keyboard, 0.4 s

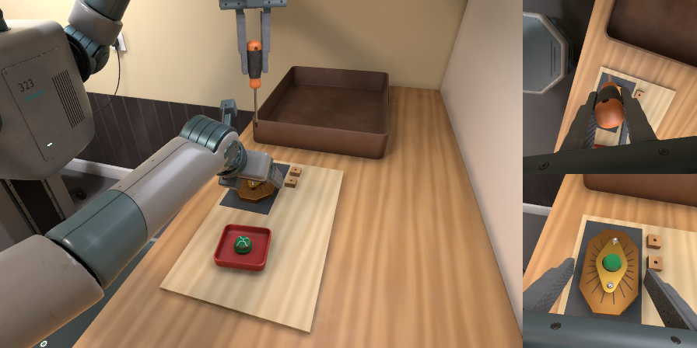R -26 417 571, 22 72 66, 95 0 -31, 104. L -20 212 705, 0 100 0, 99 0 16, 33. Base. Camera 1256, -1 58 81, 100 2 0

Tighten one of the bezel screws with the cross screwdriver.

R> a2 f11 s6 i4 l1 x3 L> a5 f12 s86 e3 x33
